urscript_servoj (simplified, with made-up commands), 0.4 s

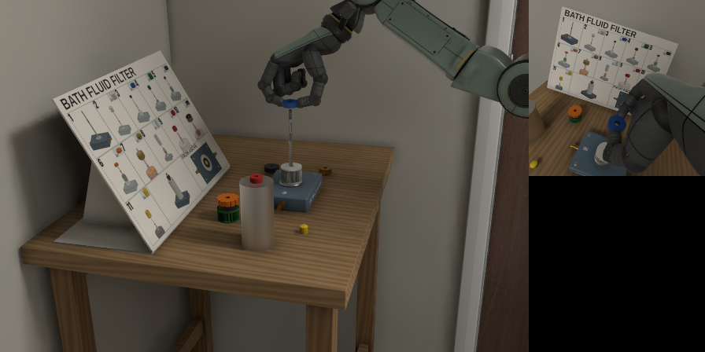R joints 9 17 104 24 -86 1, 660 37 186, -2 36 -93, 100 6 0, 12, tips 22 34 129, 23 77 130, 8 54 76, -13 52 67. Torso joints 770. Base. Camera 223 1148 522, 38 -85 -37, -92 -40 -2
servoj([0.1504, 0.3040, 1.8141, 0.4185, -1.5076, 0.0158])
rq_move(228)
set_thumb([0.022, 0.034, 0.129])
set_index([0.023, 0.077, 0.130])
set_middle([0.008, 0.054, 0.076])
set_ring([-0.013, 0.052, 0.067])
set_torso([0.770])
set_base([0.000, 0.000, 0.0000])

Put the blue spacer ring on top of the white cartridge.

servoj([0.1523, 0.2772, 1.7635, 0.4226, -1.4376, -0.0175])
rq_move(255)
set_thumb([0.023, 0.041, 0.126])
set_index([0.025, 0.068, 0.127])
set_ring([-0.013, 0.052, 0.068])
set_base([0.000, 0.000, 0.0005])
